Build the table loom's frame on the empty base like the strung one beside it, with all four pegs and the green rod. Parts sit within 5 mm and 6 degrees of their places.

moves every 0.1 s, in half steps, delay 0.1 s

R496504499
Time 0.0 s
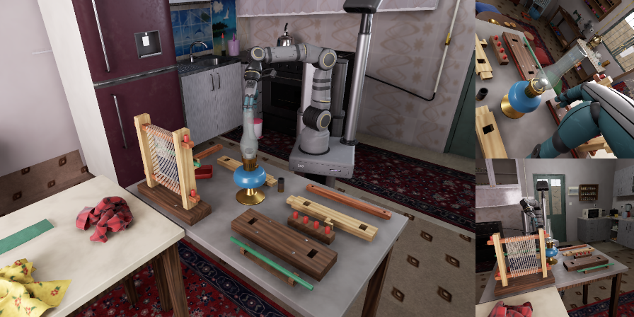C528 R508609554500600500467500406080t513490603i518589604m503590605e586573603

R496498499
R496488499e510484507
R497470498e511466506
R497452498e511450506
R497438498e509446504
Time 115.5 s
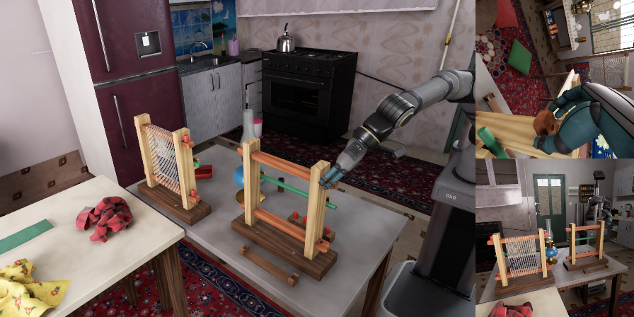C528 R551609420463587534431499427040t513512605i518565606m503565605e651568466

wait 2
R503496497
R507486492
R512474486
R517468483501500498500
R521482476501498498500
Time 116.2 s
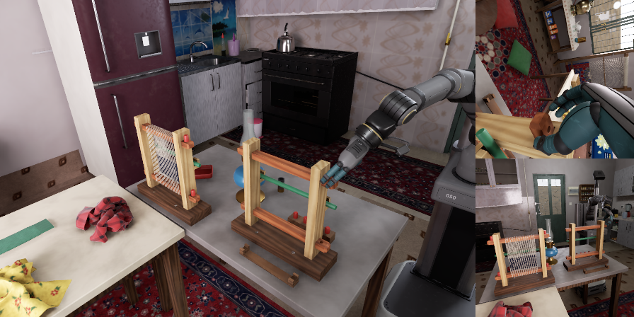C528 R552607419463587534431499427042t513512605i518567605m503566605e651567466

R525510469501496496500
R526558461502494494500
R526600461502492491500
R525626474
R524628491500500497500
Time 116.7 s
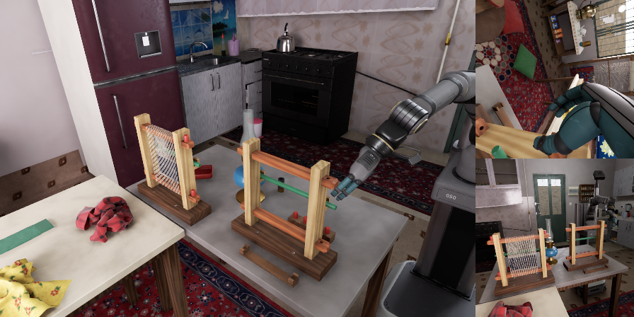C528 R557615412465587534434503425042t513512605i518567605m503566605e652567463

R515606510497504503500
R506576524496508507500
R492544530498508509500
R484522531
R482510524
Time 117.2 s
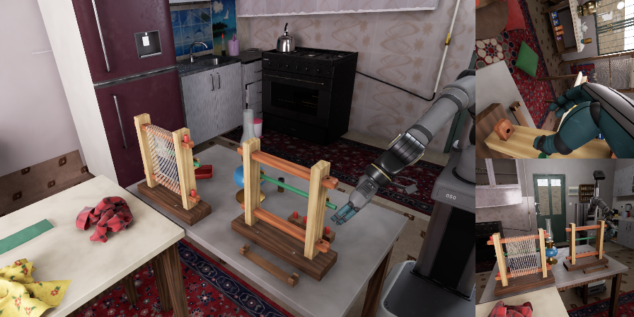C528 R559632415464587534431500427042t513512605i518567605m503566605e654567461

R484504518
R489502509
hold
hold
hold
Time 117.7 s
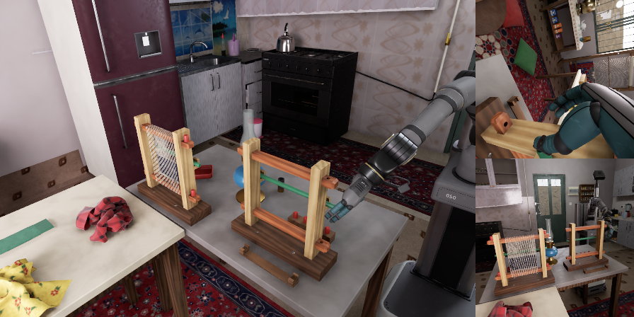C528 R556633418464586535431500428042t513512605i518567605m503566605e653568462

R497502503
R495502506
R491502508
R491502508
R491502508
hold
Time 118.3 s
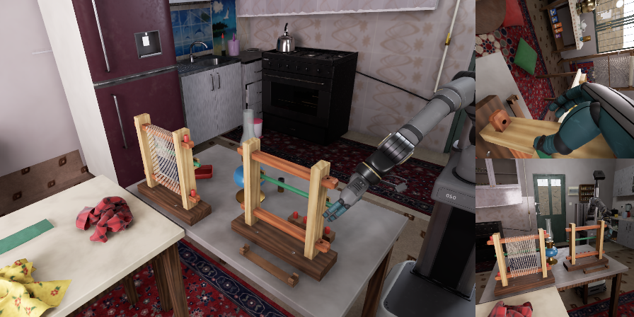C528 R555633419464587535431500428042t513512605i518567605m503566605e652568463

R496502505
hold
hold
hold
R505502494
R513504488
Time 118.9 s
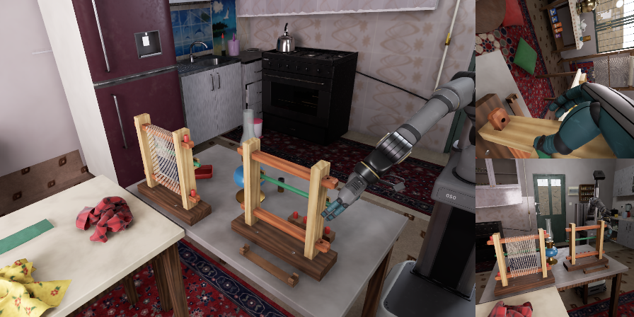C528 R554633419464586535431500428042t513512605i518567605m503566605e651568463

R526506486
R535512493500498500500
R541524523500496497500
R545538555501494496500
R547554589502494494500
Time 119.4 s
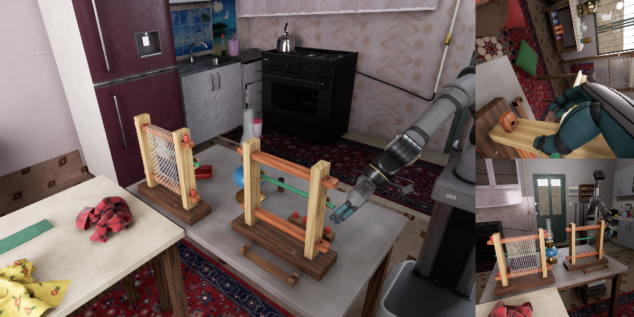C528 R560635419464587534432500427042t513512605i518567605m503566605e655566462

R545566606504492495500
R538576611
R528586604503496500500
R510588586503500503500
R493586563503502505500
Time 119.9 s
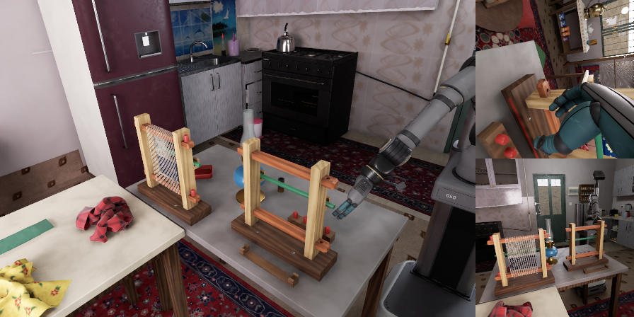C528 R568649441464587534435503424042t513512605i518567605m503566605e660560467

R478576540505506510500e490552409
R470566525505506512500e490560409
R473548513505506512500e494556422
R476534509505504510500e494544449
R486520504
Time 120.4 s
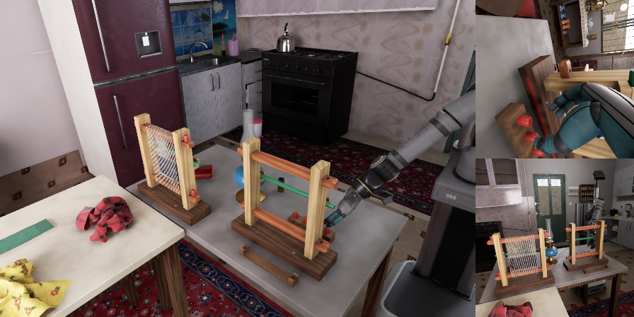C528 R564663448459583538432500426042t513512605i518567605m503566605e657570452

hold
hold
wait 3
Rt500499500i499501500
Rt500495501i498507501m500492497
Rt500487501i497515501m501478484
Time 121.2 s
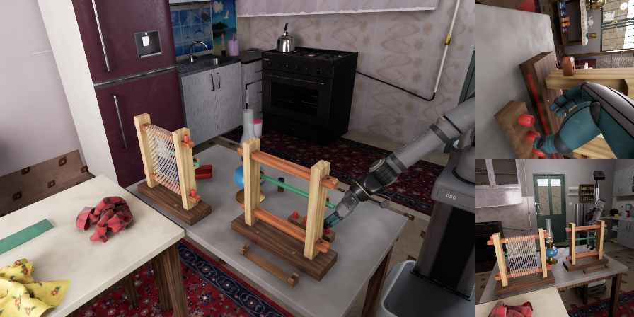C528 R563665448458582539432500427042t513512605i518567605m503566605e657573448

Rt500481499i496517499m501472468
Rt500482498i496515497m502478463
Rm501492476
Ri499506498m501498489
Rm500499495
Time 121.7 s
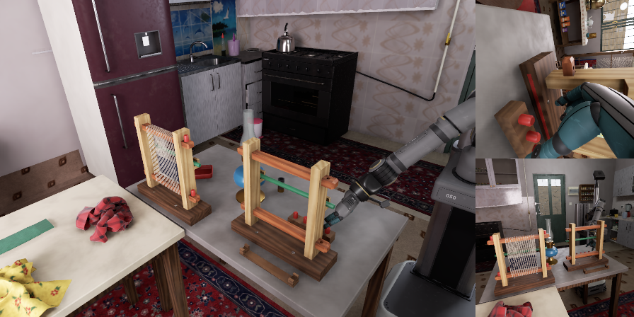C528 R563665448458582539432500427058t513490603i513585605m505537567e657573448

Rm500499496
hold
R500504500t500511501i500494501
R499508502t500516501i500488501
R499514502t500516501i500488501
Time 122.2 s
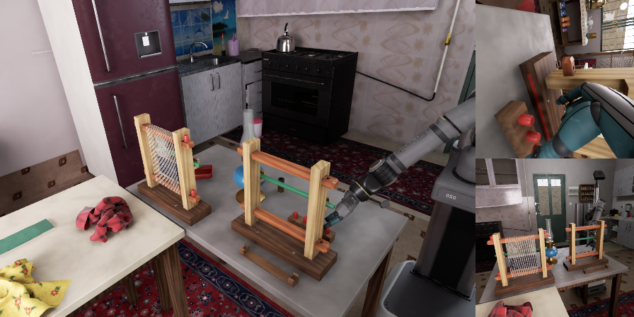C528 R563665448458582539432500427053t513494604i513585605m505536563e657573448

R499518502t500513500i500491499
R500524500t500514500i500492499
R500528500t500512500i500489500
R500530500t500505500i500488500
R499528502t500502500i500495500
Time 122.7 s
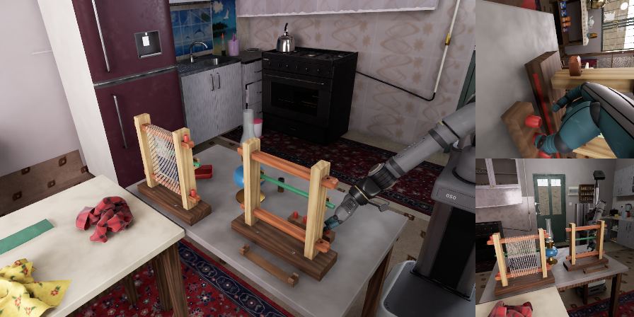C528 R563669449458582539432500427024t513515604i513568605m505536563e656576446

R500524500t500501500i500495500
R500522500t500499500i500498500
R500516500t501506499i501491499m500500498
R500512500t500501500i500499500m500500499
Rt500508499i500493499m500500499
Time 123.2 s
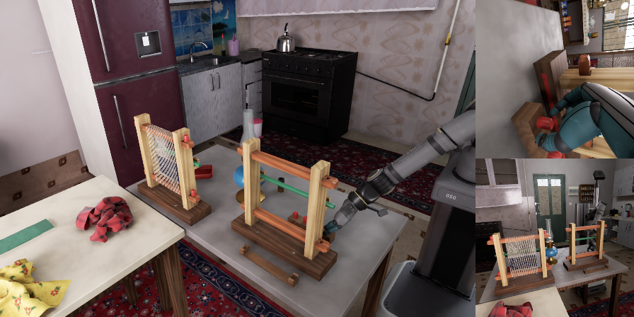C528 R563673449458582539432500427017t513517604i513559605m505536562e655579444

R500506500t500499500i499503500m500500501
hold
Rt500497501
hold
hold
Rt500505500i500496500
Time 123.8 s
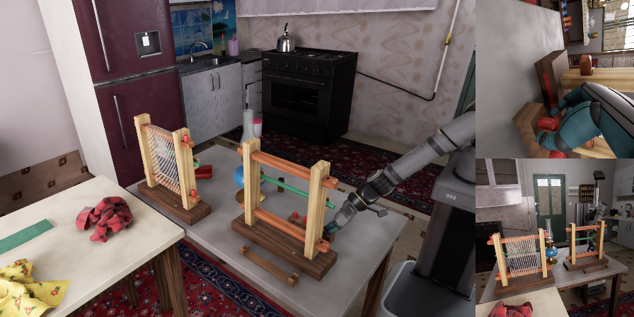C528 R563673449458582539432500427018t513518605i513561605m505536562e655580444

Rt500507500
hold
Rt500505500i500496500
Rt500504500i500496500
Rt500505500i500496500
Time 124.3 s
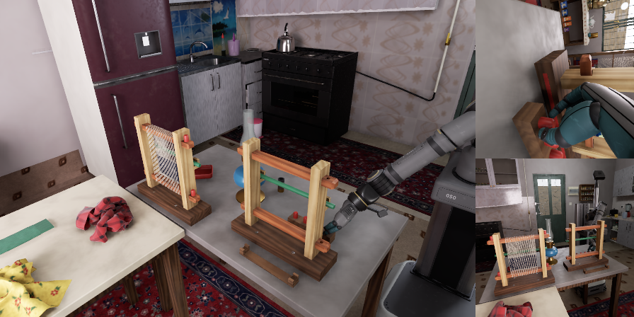C528 R563673449458582539432500427009t513525605i513556605m505536562e655580444

Rt500505500i500496500
Rt500505500i500496500
Rt500502499i500499500
Rt501506498i501495499m500500499
Rt501511496i501491497m500500497
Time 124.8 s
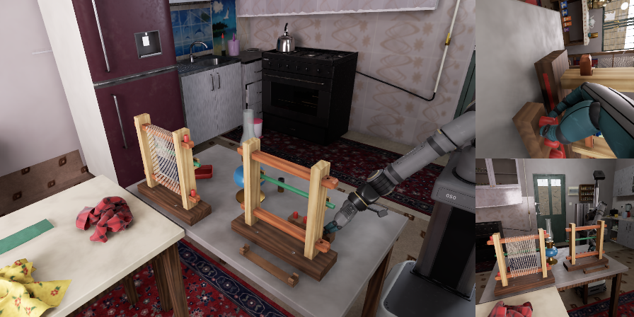C528 R563673449458582539432500427004t513528605i513554606m505536562e655580444

Rt501513496i502488496
R498500499t501512496m500500497
R498496499t501512496i502488496m500500497
R500492500t501509498i501492498
R500486500t500505499i500495499m500500497
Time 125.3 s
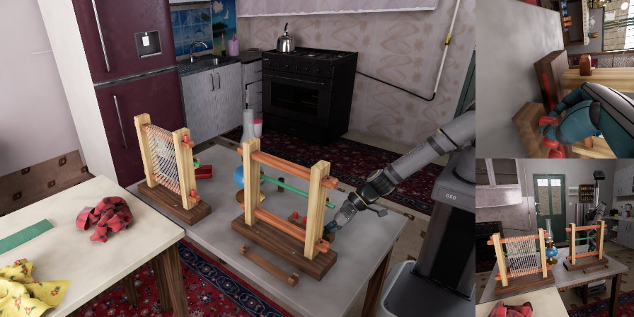C528 R563673448458582539432500427003t513529604i513552605m505537558e655580444

R500480500
R500474500m500500498
R499470502
R500466503
R499468502
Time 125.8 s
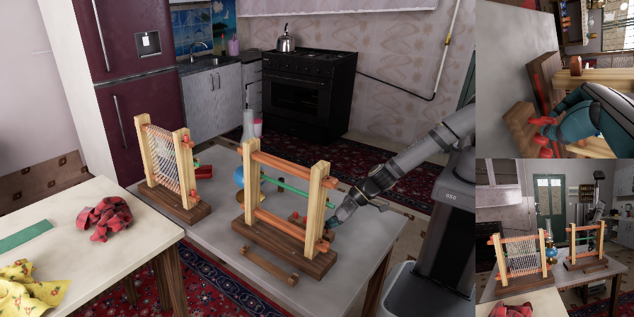C528 R563667449458582539432500427003t513529605i513553606m505537555e656575447

R500470500
R500476500
R500482500
R500490500
hold
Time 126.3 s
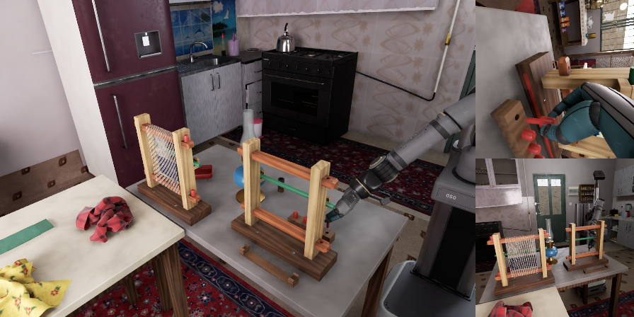C528 R563662449458582539432500427003t513529605i513553606m505537555e657571450

hold
hold
R502506483500498497500
R503508463498498493500
R503506436498496490500
R502496419498496490500
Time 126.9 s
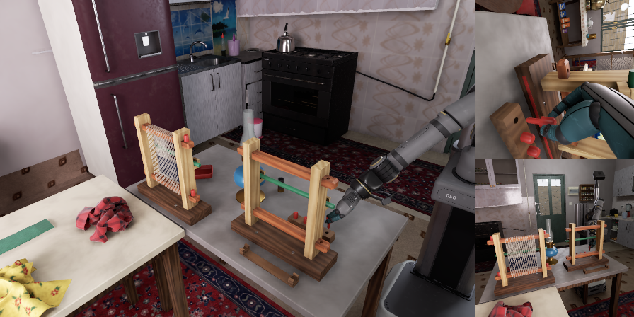C528 R563662446459583539432501426003t513529605i513553606m505537555e657571451

R492476403498496496500
R485452393497498503500
R476434399496502510500
R470426415495504514500
R462444446495504514500
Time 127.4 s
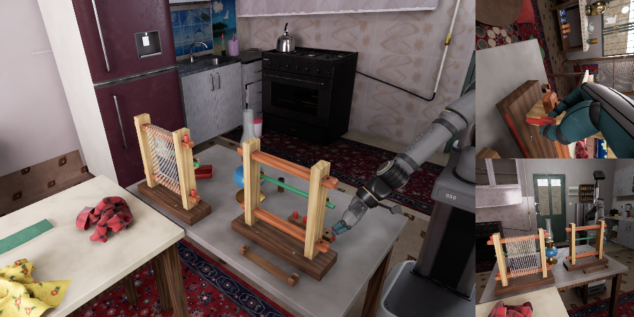C528 R561656427460584537434501425003t513529605i513553606m505537555e656571452

R457468473495504512500
R457494494
R462508507
R471512509
R479512508
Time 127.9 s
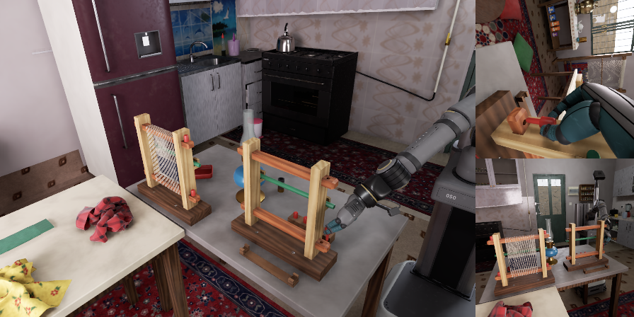C528 R553648420455582536432494427003t513529605i513553606m505537555e654574450

hold
hold
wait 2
R502504501
R502506501500498503500
R502508501
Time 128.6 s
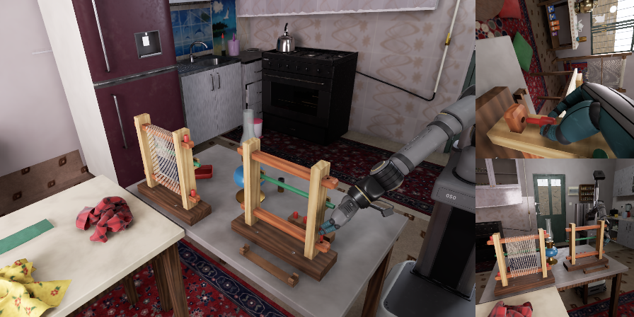C528 R550650421455582536432494427003t513529605i513553606m505537555e652576451

R502510501
R502512501
R500512503
R500514500
R500516500
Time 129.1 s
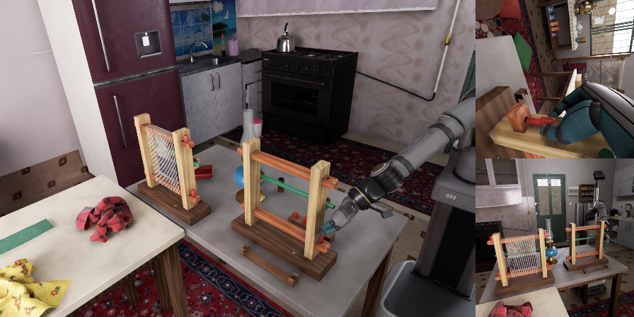C528 R551651421454581535433493426003t513529605i513553606m505537555e653576449

R500516500
R500516500
R500518500
R500518500
R500518500
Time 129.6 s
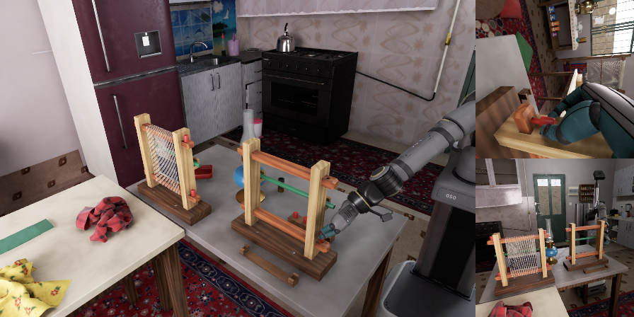C528 R551654421454581535433493426003t513529605i513553606m505537555e653578448

R499516502
R500516500
R500516500
R500514500
hold
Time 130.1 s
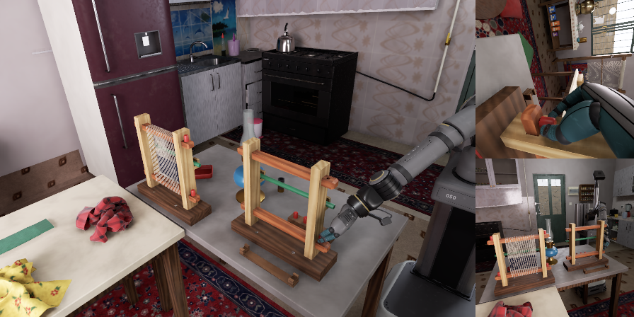C528 R551657421454581535433494426003t513529605i513553606m505537555e653580446

hold
Rt501506498i501493498
Rt501507498i501492498
Rt501508497i501491497m500501499
Rt501507498i501493498
Rt500502499i500498499m500500499
Rt500499500i500501500m500499501
Rt500498500i500502500m500499501
Rt500498500i500502500
Rt500497500i500502500
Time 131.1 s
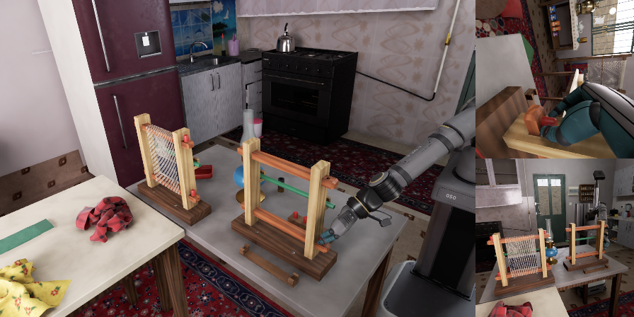C528 R551658421454581535433494426006t512527604i513555605m505537555e653580446

Rt500493500i500505500m500500501
Rt501492500i500505500m500499503
hold
Rm500500505
Rm500501504
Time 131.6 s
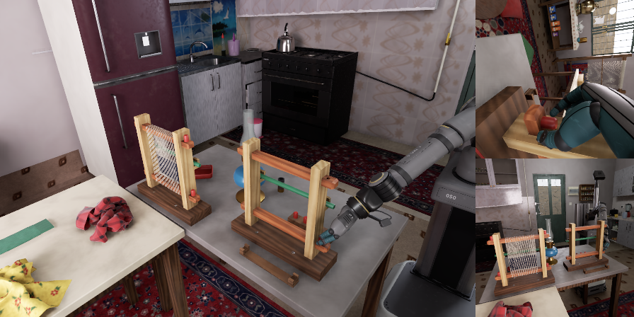C528 R551658421454581535433493426016t513519604i513560605m505536558e652580446

hold
R501500498
R505496497m500500501
R512488492
R519480487
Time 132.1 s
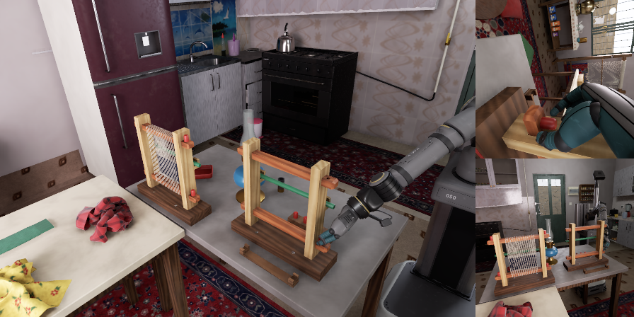C528 R551658421454581535433493426017t513518604i513560605m505536562e653580446

R526474486
R533482505500500497500
R539494534501500493500
R543518575501498490500
R542536606499496489500
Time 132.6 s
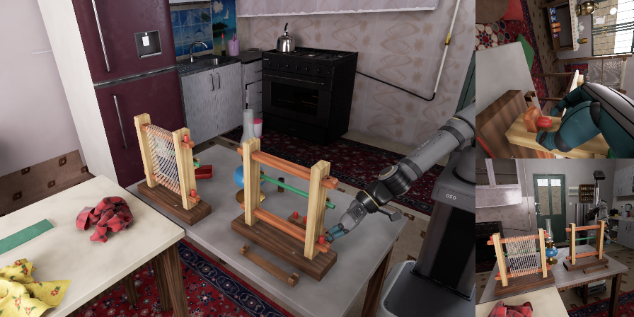C528 R557654422455582535433495426017t513518604i513561605m506536562e657575446

R537548628501496490500e498472533
R524548633499498492500e488484532
R506542614501500496500
R485534593503502500500
R469524566504504501500
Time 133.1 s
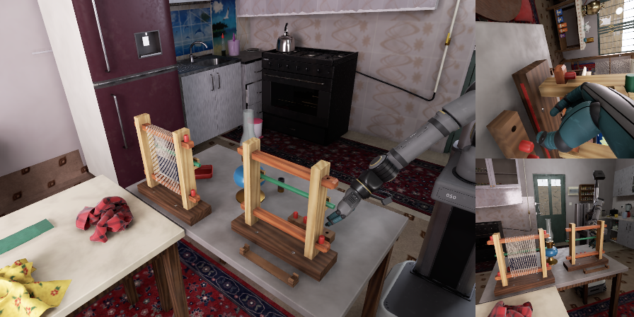C528 R563662447459584534434498425017t513518604i513561605m506536562e657570452

R460516545506504502500
R465512528506504502500
R471508517506504502500
hold
hold
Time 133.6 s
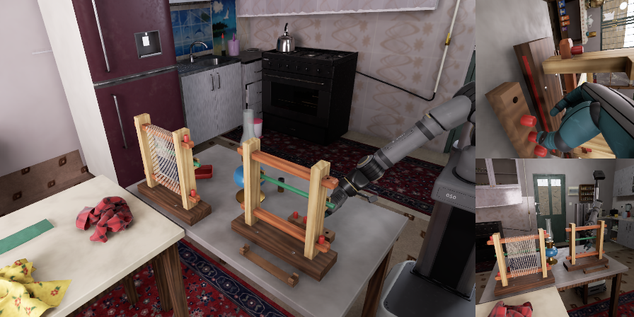C528 R556665455459582539432500427017t513518604i513561605m506536562e651574454

hold
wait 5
R498510499t500499500i500501500
R498520499
R498532499
R498538499
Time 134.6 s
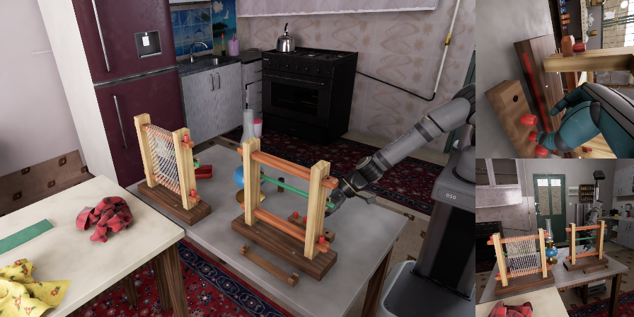C528 R555666455459582539431500427018t513518604i513561605m505536562e651576453

R498538499
R498532499
R500524500
R502518501
hold
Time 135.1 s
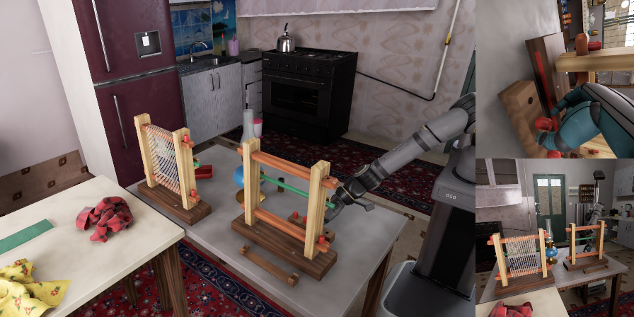C528 R555673455459582539431500427018t513518604i513561605m505536562e649581450

R500506500
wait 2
Rt500505500i500495500
hold
Ri500495500
Rt500504500i500495500
